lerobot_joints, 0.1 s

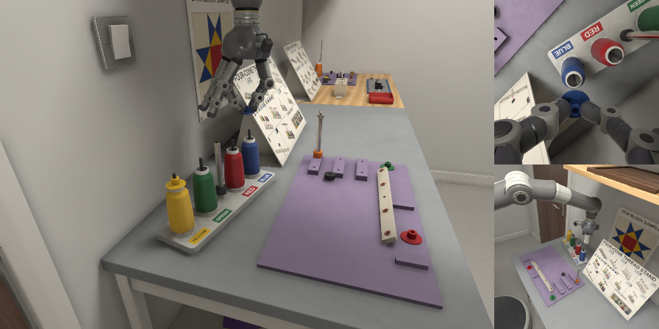R joints 26 63 24 52 -42 79 -74, 778 -183 213, 3 4 -100, 71 70 5, 9, tips 0 -19 175, 30 99 175, 0 14 177, -30 101 174. Torso joints 894. Base. Camera 511 503 404, 33 -83 -44, -94 -35 -4
{"j1.pos": 25.5, "j2.pos": 63.2, "j3.pos": 23.5, "j4.pos": 52.3, "j5.pos": -42.1, "j6.pos": 78.5, "j7.pos": -73.7, "grip.pos": 6, "thumb_x.pos": 0.0, "thumb_y.pos": -18.8, "thumb_z.pos": 175.2, "index_x.pos": 30.3, "index_y.pos": 99.1, "index_z.pos": 175.1, "middle_x.pos": 0.0, "middle_y.pos": 13.9, "middle_z.pos": 177.2, "ring_x.pos": -30.3, "ring_y.pos": 101.3, "ring_z.pos": 174.4, "t1.pos": 894.0, "forward.pos": 0.0, "left.pos": 0.0, "turn_left.pos": 0.0}

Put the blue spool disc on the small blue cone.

{"j1.pos": 25.7, "j2.pos": 62.9, "j3.pos": 23.6, "j4.pos": 53.5, "j5.pos": -41.9, "j6.pos": 77.3, "j7.pos": -73.0, "grip.pos": 0, "thumb_x.pos": 0.0, "thumb_y.pos": -8.9, "thumb_z.pos": 171.4, "index_x.pos": 30.3, "index_y.pos": 98.9, "index_z.pos": 175.2, "middle_x.pos": 0.0, "middle_y.pos": -1.5, "middle_z.pos": 170.8, "ring_x.pos": -30.3, "ring_y.pos": 107.6, "ring_z.pos": 169.6, "t1.pos": 893.9, "forward.pos": 0.0, "left.pos": 0.0, "turn_left.pos": 0.0}
